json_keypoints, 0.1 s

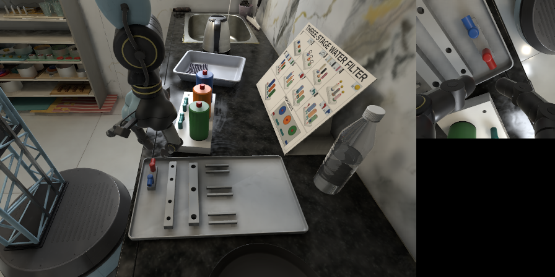R 540 -199 91, -3 6 -100, -83 55 6, 25, tips 0 -25 175, 30 124 157, 0 23 178, -30 124 158. Base. Camera 618 -618 516, 9 72 -69, 99 -10 3
{"arm": {"points": [543.0, -206.3, 210.2, 558.7, -211.1, 89.2, 521.0, -186.1, 91.8], "thumb": [0.0, -25.4, 175.4], "index": [30.3, 124.4, 157.3], "middle": [0.0, 23.2, 178.0], "ring": [-30.3, 123.7, 157.9]}, "base": [0.0, 0.0, 0.000]}

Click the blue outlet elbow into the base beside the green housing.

{"arm": {"points": [532.9, -245.4, 205.5, 548.3, -251.8, 84.5, 507.0, -231.6, 86.9], "thumb": [0.0, -25.9, 175.5], "index": [30.3, 125.0, 156.9], "middle": [0.0, 23.6, 178.1], "ring": [-30.3, 124.9, 156.7]}}
